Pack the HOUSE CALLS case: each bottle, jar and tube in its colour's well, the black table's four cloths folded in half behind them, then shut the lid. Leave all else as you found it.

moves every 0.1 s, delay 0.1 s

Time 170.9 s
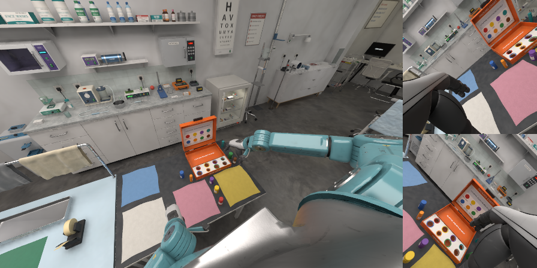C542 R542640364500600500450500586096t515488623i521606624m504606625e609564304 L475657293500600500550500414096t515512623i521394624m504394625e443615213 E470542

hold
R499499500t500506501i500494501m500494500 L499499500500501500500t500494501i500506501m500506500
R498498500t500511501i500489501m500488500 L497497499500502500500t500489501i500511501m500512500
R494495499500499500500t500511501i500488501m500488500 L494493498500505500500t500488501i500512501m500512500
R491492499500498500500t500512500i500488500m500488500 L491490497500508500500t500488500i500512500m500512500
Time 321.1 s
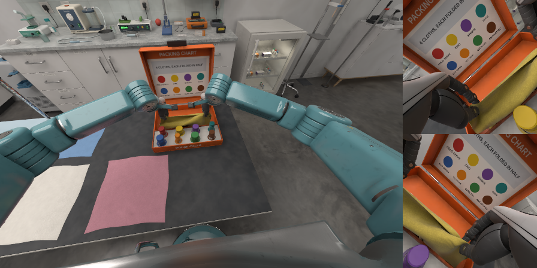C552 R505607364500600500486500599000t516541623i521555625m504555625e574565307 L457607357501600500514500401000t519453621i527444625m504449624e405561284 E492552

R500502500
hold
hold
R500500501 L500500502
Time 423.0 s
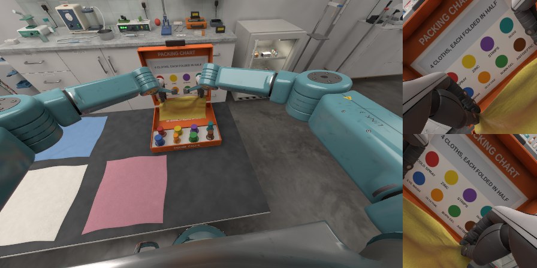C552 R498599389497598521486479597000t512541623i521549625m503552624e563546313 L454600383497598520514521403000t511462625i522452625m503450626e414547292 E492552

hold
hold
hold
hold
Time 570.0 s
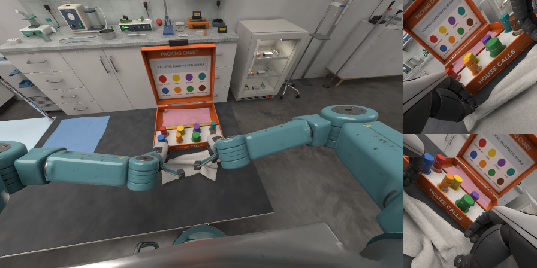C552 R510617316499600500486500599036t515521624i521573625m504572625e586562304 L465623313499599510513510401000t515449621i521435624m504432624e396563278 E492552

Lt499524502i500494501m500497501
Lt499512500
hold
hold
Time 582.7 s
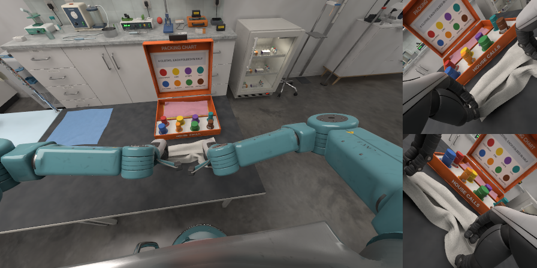C552 R506625316500600501486499599033t515523624i521571625m504571626e582568304 L464618312500600500513500401000t516456624i522442624m504449624e395561277 E492552

R500502500
hold
R500501500
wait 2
Ri500499500
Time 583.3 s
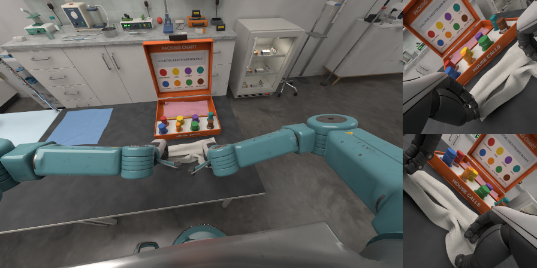C552 R506626316500600501486499599033t515523624i521571625m504571626e582569303 L464618312500600500513500401000t516456624i522442624m504449624e395561277 E492552

R500502500
R500503500
R500503500
R500503500
R500504500
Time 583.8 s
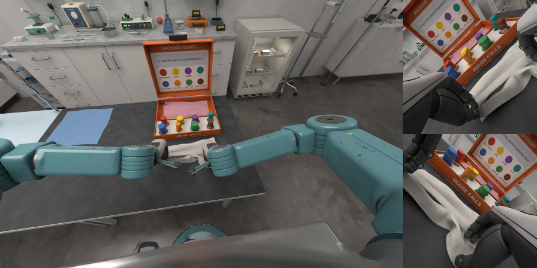C552 R506627316500600501486499599033t515523624i521570625m504571626e582569303 L464618312500600500513500401000t516456624i522442624m504449624e395561277 E492552

hold
Ri500501501
hold
Rm500500499
hold
Rt501500501
Ri500502500
Rt501502501i500496500m500498501
Rt501506500i500493500m500496501
R501503500501500500500
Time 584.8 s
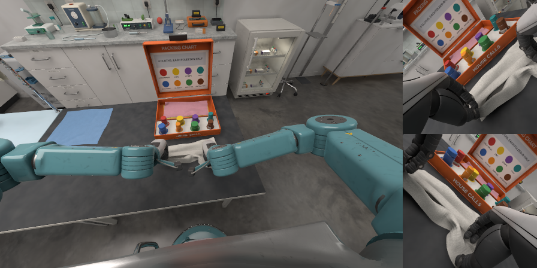C552 R506626316500600501486499599031t514523625i521569626m504570625e582569303 L464618312500600500513500401000t516456624i522442624m504449624e395561277 E492552

Rt501507500i500493500m500495500
R501504500t501502500i500493500m500494500
R501504500t501502499i500493499
R501504500i500492499m500494500
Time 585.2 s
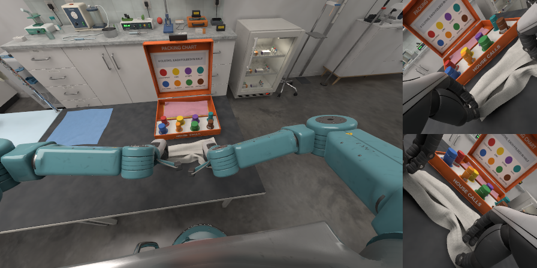C552 R506626316500600501486499599022t514525625i521560626m504564626e582569303 L464618312500600500513500401000t516456624i522442624m504449624e395561277 E492552

R501503500502500500500i500493499m500494499
R501503499i500495500m500494500
R501504499i500495500m500494500
R501504500502500500500i500495500m500495500
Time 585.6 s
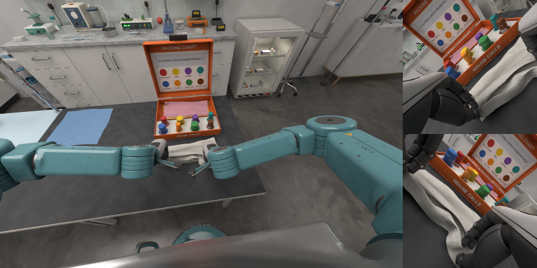C552 R506626316499600503486497599014t514525624i521552626m504557626e582569303 L464618312500600500513500401000t516456624i522442624m504449624e395561277 E492552

R501504500i500495498m500494499
R501504499502501500500i500497499m500494499
Rm500494500
Rm500495500
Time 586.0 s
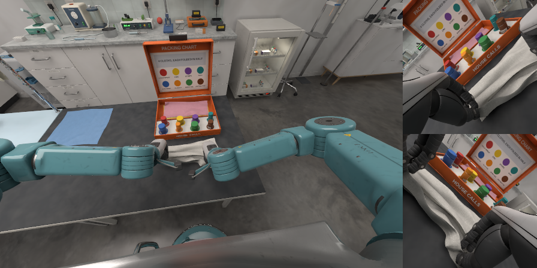C552 R506626315499600505486495599008t514526624i521547624m504551625e582570303 L464618312500600500513500401000t516456624i522442624m504449624e395561277 E492552

R501504500501500500500t501508499i500498499m500499499
Rt502521495i499490496m500495496
Rt504531489i498484492m501491494
R500503502t504531488i497485492m501491495
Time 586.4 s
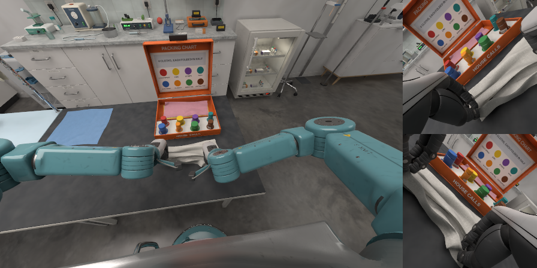C552 R506627315499600505486495599001t515530624i521544623m504548624e582570303 L464618312500600500513500401000t516456624i522442624m504449624e395561277 E492552

Rt504531488i497484491m500490495
hold
hold
Rt504531487m497490495
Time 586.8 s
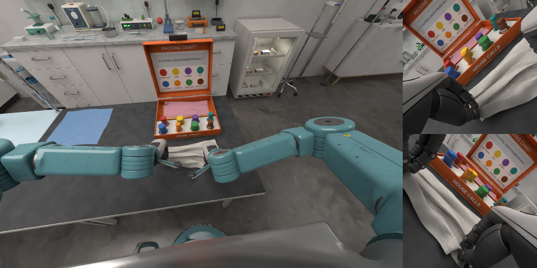C552 R506627315499600505486495599000t515532624i521544623m508548624e581570303 L464618312500600500513500401000t516456624i522442624m504449624e395561277 E492552

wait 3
Rm498490495
hold
Rt504532487m499489494
Rm503490495
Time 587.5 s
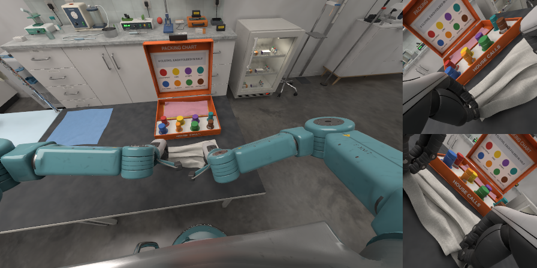C552 R506626315499600505486494599000t514531624i521544623m503546624e581570303 L464618312500600500513500401000t516456624i522442624m504449624e395561277 E492552

hold
R501504501
R501503501t504533487
R502501501 L500499500499499500500
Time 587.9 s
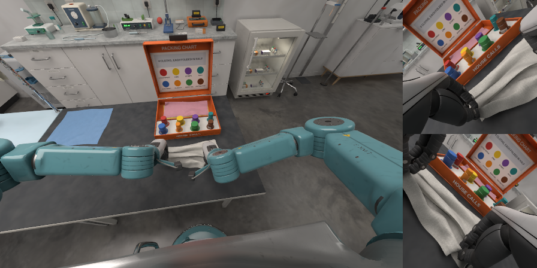C552 R506626315499600506486494599000t514532624i521544623m503546625e581570303 L464618312500600500513500401000t516456624i522442624m504449624e395561277 E492552

R502498502500500499500 L500498501
R502495502499500499500i497482490 L500496501
R501490503 L500495501
R501486503498500500500 L500493501
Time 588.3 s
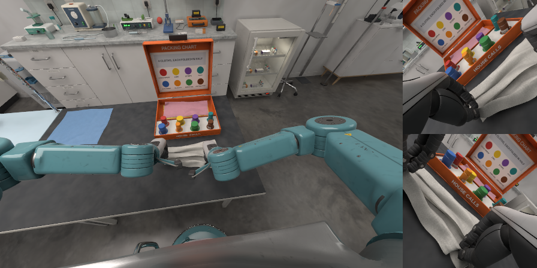C552 R506625315500600504486496599000t514533624i521545624m503545625e582569303 L464617312500600499514499401000t516456624i522442624m504449624e395560277 E492552

R502484505498500500500 L500492501
R502484507498500500500 L500492501
R502484508 L500491501e500492503
R502484508498500500500 L500491502
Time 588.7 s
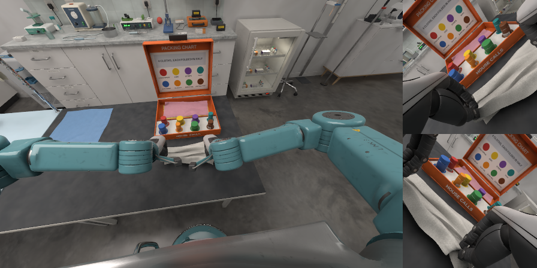C552 R507618318500600502486498599000t514533624i521545624m503545625e583566304 L464614312500600499514499401000t516456624i522442624m504449624e394559278 E492552

R502484508 L500490502
R502485508e501488504 L500490502
R501484508e501487504 L499489503
R501484507 L499489503
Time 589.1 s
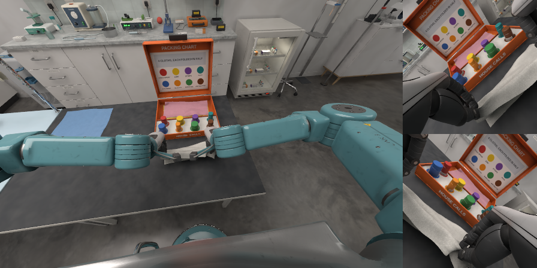C552 R508611321500600501486499599000t514533624i521545624m503545625e585561305 L464609313500600499514499401000t516456624i522442624m504449624e394556279 E492552

R501486506 L499490503
R500489505 L500492503
R500492505 L500494503
R500495503 L500496502
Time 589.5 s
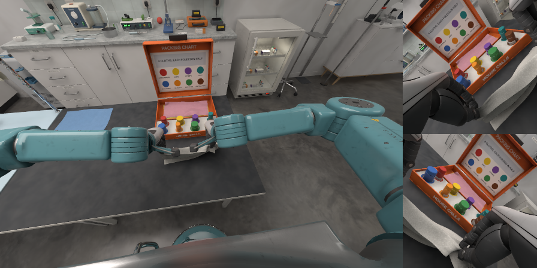C552 R508606324500600500486500599000t514533624i521545624m503545625e585558306 L463605314500600499514499401000t516456624i522442624m504449624e394553279 E492552

L500498501
R500499500
hold
hold
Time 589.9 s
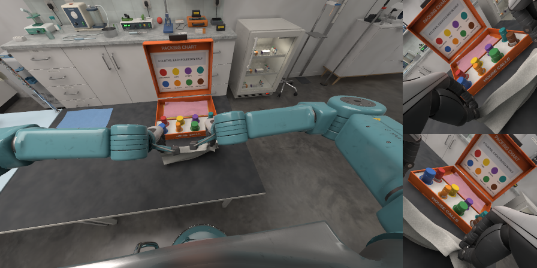C552 R508605324500600501486499599000t514533624i521545624m503545625e585557307 L463605315500600499514499401000t516456624i522442624m504449624e394553279 E492552

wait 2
R500499501 L499498500
R500496501 L499495501
R500491501 L500491501
R501487502 L500487502
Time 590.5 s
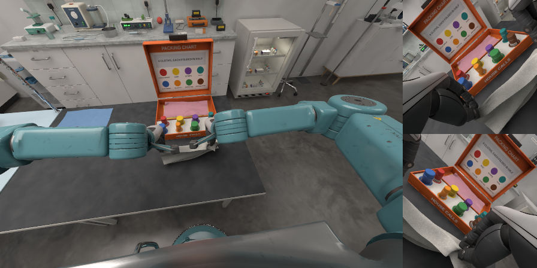C552 R508604324500600500486500599000t514533624i521545624m503545625e585557307 L463603315500600499514499401000t516456624i522442624m504449624e394552279 E492552

R501483503 L500481503
R500479504499501499500 L499477503
R499478504 L499476503e498485502
R499477505 L499476504501501500500e499483502
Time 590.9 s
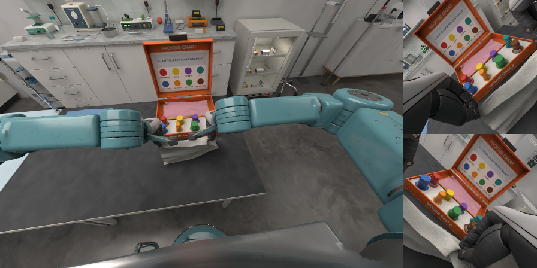C552 R508596326501600500487500599000t514533624i521545624m503545625e585553308 L463595316500600499514499401000t516456624i522442624m504449624e394549280 E492552

R500477505 L499476505
R500478505e500485503 L500475505500500500500
R499478505e500484503 L499476506
R499478506 L499476506
